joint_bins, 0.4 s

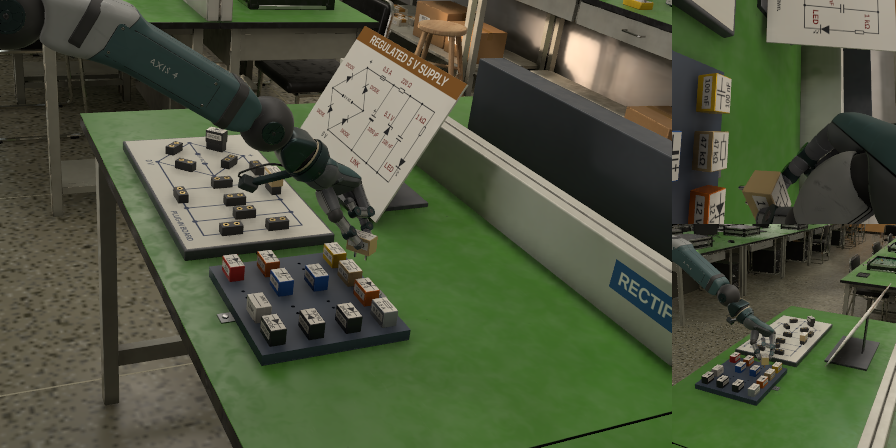R joints 93 36 85 10 -52, 6 -706 96, -49 -34 -80, 59 -81 -2, 8, tips 15 31 124, 15 63 125, 7 45 63. Torso joints 529. Base. Camera -1001 -192 664, 81 -38 -44, -38 -92 10

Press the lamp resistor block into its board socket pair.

128 128 128 128 128 0 128 128 128 128 128 128 128 128 128 128 27 119 164
